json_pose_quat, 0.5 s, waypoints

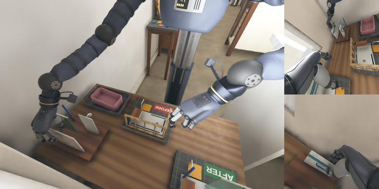R 736 -294 981, 0 0 -100, 99 13 0, 22, tips 15 27 124, 21 65 125, 4 65 125, -13 66 122, -28 69 110. L 499 150 1089, -1 0 -100, -68 73 0, 75, tips 15 -2 124, 24 -92 125, 7 -91 126, -10 -41 66, -21 -39 59. Base. Camera 784 135 1487, -60 -33 -73, -47 88 -1
{"right": {"position": [0.736, -0.294, 0.981], "rotation": [0.001, 0.659, 0.752, -0.001], "gripper": 0.022, "thumb": [0.015, 0.027, 0.124], "index": [0.021, 0.065, 0.125], "middle": [0.004, 0.065, 0.125], "ring": [-0.013, 0.066, 0.122], "little": [-0.028, 0.069, 0.110]}, "left": {"position": [0.499, 0.150, 1.089], "rotation": [0.002, 0.365, -0.931, -0.001], "gripper": 0.075, "thumb": [0.015, -0.002, 0.124], "index": [0.024, -0.092, 0.125], "middle": [0.007, -0.091, 0.126], "ring": [-0.010, -0.041, 0.066], "little": [-0.021, -0.039, 0.059]}, "base": [0.000, 0.000, 0.000]}

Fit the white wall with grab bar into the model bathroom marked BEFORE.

{"right": {"position": [0.736, -0.295, 0.967], "rotation": [0.002, 0.659, 0.752, -0.002], "gripper": 0.007, "thumb": [0.015, 0.035, 0.124], "index": [0.021, 0.056, 0.125], "middle": [0.004, 0.055, 0.125], "ring": [-0.013, 0.056, 0.122], "little": [-0.028, 0.057, 0.110]}, "left": {"middle": [0.007, -0.092, 0.126], "little": [-0.021, -0.040, 0.059]}}
